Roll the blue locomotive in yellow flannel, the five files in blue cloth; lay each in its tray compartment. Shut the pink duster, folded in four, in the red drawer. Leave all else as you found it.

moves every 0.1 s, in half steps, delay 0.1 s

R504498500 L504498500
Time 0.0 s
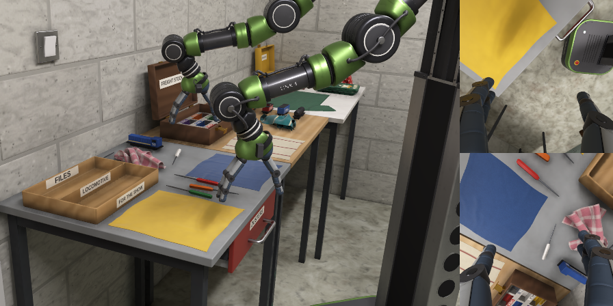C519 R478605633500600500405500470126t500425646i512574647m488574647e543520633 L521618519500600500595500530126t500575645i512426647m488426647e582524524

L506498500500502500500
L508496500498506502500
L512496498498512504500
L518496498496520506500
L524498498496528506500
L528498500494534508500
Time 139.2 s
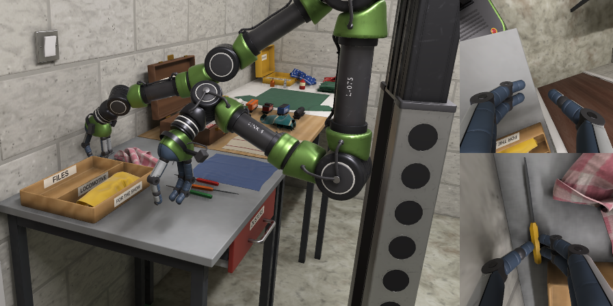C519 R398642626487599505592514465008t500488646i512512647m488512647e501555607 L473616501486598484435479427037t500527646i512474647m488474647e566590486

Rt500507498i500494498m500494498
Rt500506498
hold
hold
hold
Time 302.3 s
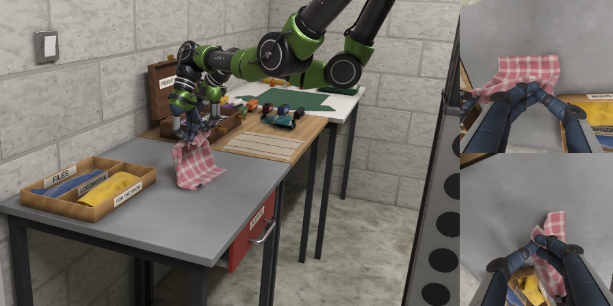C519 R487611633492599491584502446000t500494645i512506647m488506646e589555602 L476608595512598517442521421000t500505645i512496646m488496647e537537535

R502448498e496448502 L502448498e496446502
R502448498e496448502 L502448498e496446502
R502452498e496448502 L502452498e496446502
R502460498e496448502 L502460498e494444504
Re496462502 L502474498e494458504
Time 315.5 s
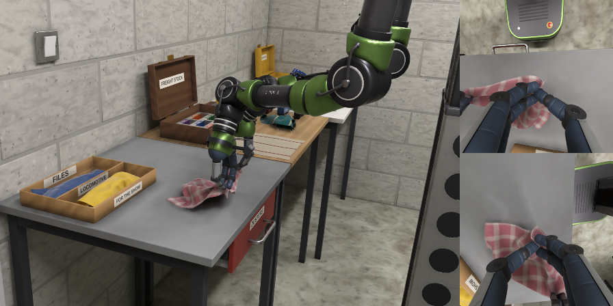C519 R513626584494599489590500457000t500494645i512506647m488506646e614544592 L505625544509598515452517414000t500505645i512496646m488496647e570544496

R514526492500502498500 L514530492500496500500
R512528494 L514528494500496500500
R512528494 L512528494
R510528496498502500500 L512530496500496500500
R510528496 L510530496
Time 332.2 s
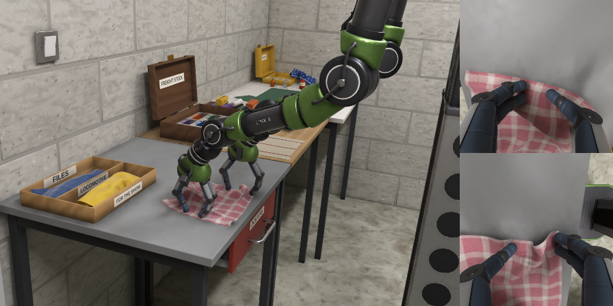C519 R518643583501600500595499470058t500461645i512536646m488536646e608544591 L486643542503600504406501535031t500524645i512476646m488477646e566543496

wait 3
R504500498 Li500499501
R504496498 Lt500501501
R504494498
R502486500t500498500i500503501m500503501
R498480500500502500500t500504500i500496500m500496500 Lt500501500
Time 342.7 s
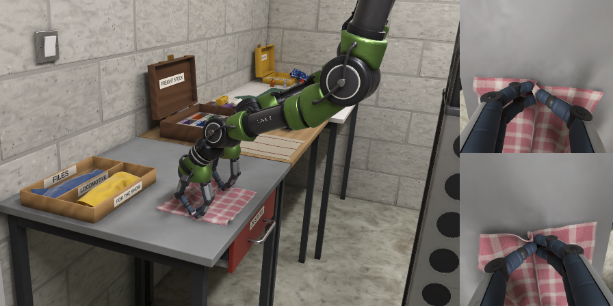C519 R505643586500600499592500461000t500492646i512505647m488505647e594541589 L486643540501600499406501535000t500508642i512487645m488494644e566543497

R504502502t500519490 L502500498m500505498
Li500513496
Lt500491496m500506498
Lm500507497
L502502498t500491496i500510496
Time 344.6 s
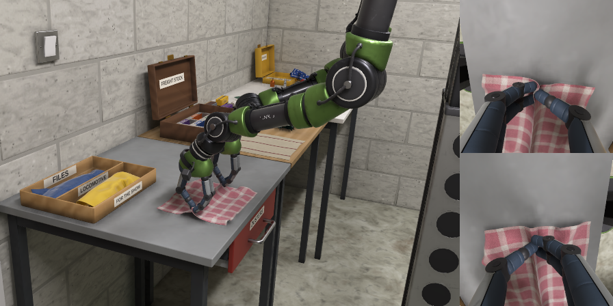C519 R505638586501600500592499461000t500494645i512500645m488505647e596542589 L486638540500600500406500535000t500506642i512492645m488492645e569544495

R504464500 L506464498
R504460500 L504460498
R504458500 L504458498
R504458500 L504458498500500502500
R504460500 L504458498
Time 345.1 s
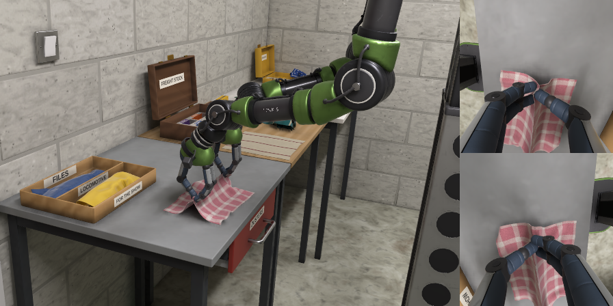C519 R505630586501600500592499461000t500494645i512500645m488505647e601543590 L487630540500600500406500535000t500506642i512492645m488492645e572544493

R504460500 L506460498
R506460500 L506460498
R506460498 L506460498
R506462498 L506460498
R506462498 L506462498
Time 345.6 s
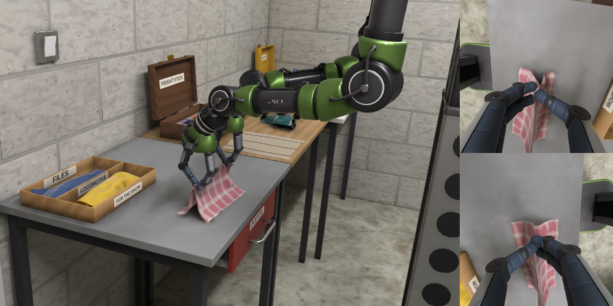C519 R506622586501600500592499461000t500494645i512500645m488505647e605543590 L487621539499600500406499535000t500506642i512492645m488492645e576544490

R506462498 L506462498
R506460498 L508462498
R506460498 L508460498
R506460498 L508460496
R508460498 L508460496
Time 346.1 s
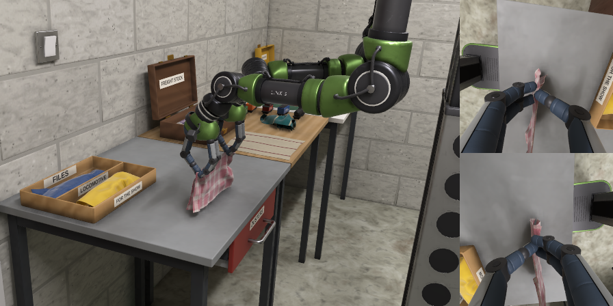C519 R507613585501600500592499461000t500494645i512500645m488505647e607544591 L489613539499600500406499535000t500506642i512492645m488492645e579544489

R508462498 L508462496
R506474498 L506474498
R504486500
hold
hold
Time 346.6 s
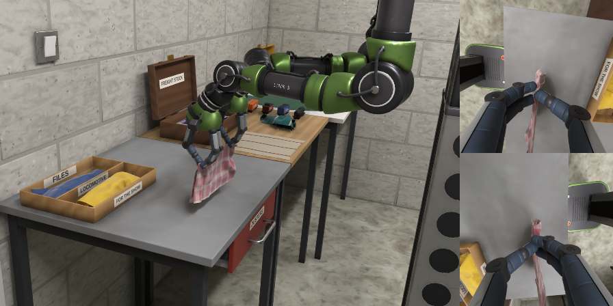C519 R508607585501600500592499461000t500494645i512500645m488505647e609544591 L490607539499600500406500535000t500506642i512492645m488492645e580544488

hold
hold
hold
hold
L502498498
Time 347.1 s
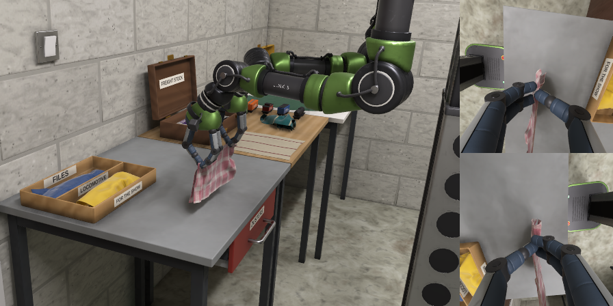C519 R508607585501600500592499461000t500494645i512500645m488505647e609544591 L490607539499600500406500535000t500506642i512492645m488492645e580544488

hold
hold
hold
hold
hold
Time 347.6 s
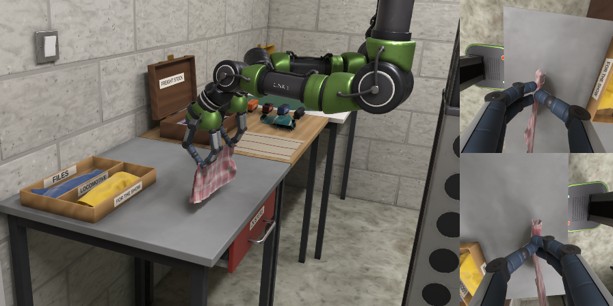C519 R508607585501600500592499461000t500494645i512500645m488505647e609544591 L490607539499600500406500535000t500506642i512492645m488492645e580544488

hold
hold
hold
hold
R500504502500498502500 L500502502502500500500
R498508504 L496506506
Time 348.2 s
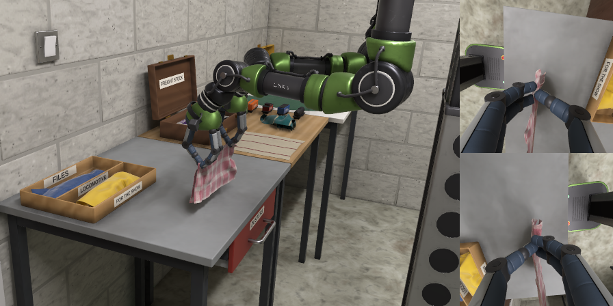C519 R508607585501600500592499461000t500494645i512500645m488505647e609544591 L490607539499600500406500535000t500506642i512492645m488492645e580544488

R494512508 L492510508
R490512510 L490512510
R488512512 L488514510500498498500
R486512512 L486512512
R480514514 L480512514
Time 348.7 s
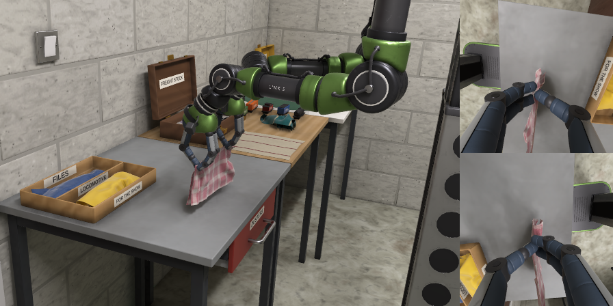C519 R506610587500600500593500462000t500494645i512500645m488505647e607544591 L487610541500600500406500534000t500506642i512492645m488492645e578544489

R476514516 L476514516500498500500
R470514518500500498500 L470514518498498498500
R466514521500500496500 L466514521
R462516523498500496500 L464516521498498496500
R462516523498500496500 L464516521
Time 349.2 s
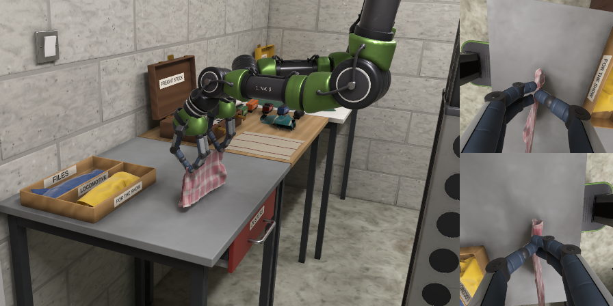C519 R499614591502600500593498462000t500494645i512500645m488505647e601543591 L481613545502600500406502533000t500506642i512492645m488492645e571544494

R466516521 L466516519500498496500
R470516518498500496500 L468516518500498496500
R472518516 L470516516498498496500
R472518516 L472518514498498498500
R474520514500500498500 L472520512498498498500
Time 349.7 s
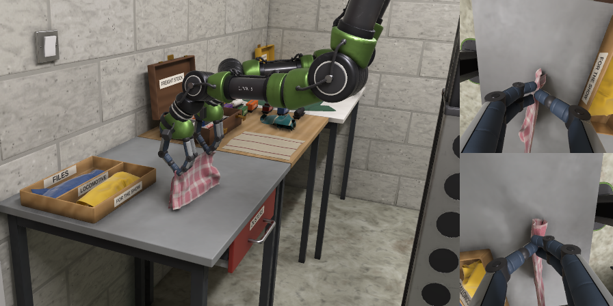C519 R491618595505600498593495462000t500494645i512500645m488505647e590540591 L473618549505600499405505531000t500506642i512492645m488492645e561542500

R472520512500500496500 L474520512500498496500
R474520512498500496500 L474520512
R476522512 L476522512500500496500
R478524512498502498500 L476524512
R478524512498502498500 L478524510498500498500
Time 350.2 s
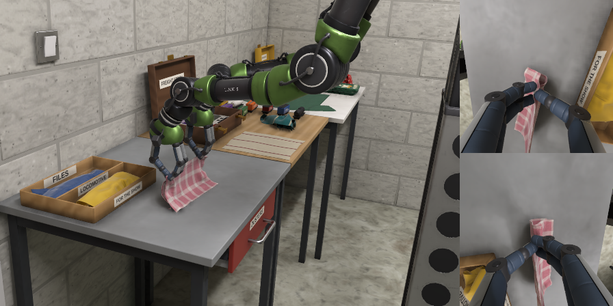C519 R485623598507600497592492462000t500494645i512500645m488505647e580536592 L467623552508600498405508531000t500506642i512492645m488492645e552540505

R478526510500500496500 L480526510498500498500
R482526510500500496500 L482526508498500498500
R488518506 L488518506500500498500
hold
L500500500
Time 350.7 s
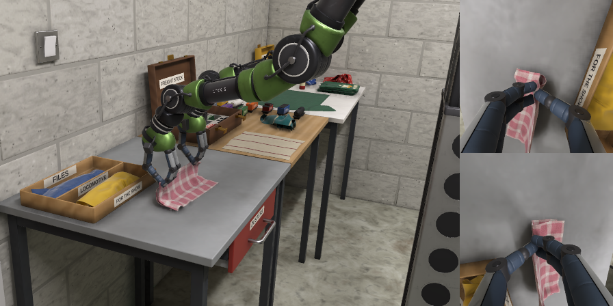C519 R481628600510599497592490462000t500494645i512500645m488505647e569531593 L463628553510599497405510530000t500506642i512492645m488492645e543536510

hold
hold
hold
hold
L500500500
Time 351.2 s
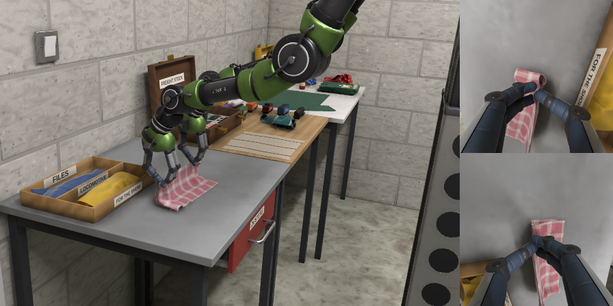C519 R481628599510599497592490462000t500494645i512500645m488505647e568530593 L463628553510599497405510530000t500506642i512492645m488492645e543535510

hold
hold
hold
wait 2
Re502508502 L502496500e498506502
R502496500e506518502 Le500514500
